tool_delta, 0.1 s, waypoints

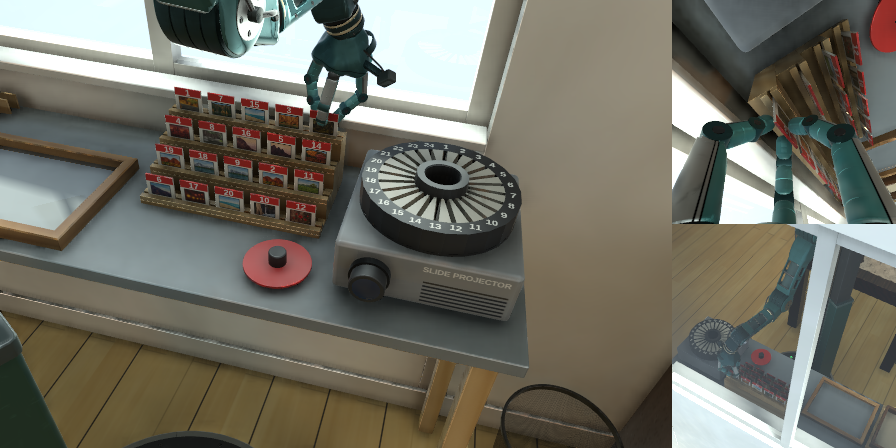R 10 443 833, -20 98 5, -94 -18 -30, 17, tips 0 -21 151, 13 7 151, -13 7 151. Base. Camera 591, 4 63 77, 100 -7 0

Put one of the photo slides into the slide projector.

R500500500500500500495t500503501i499499502m501499502 B501500500
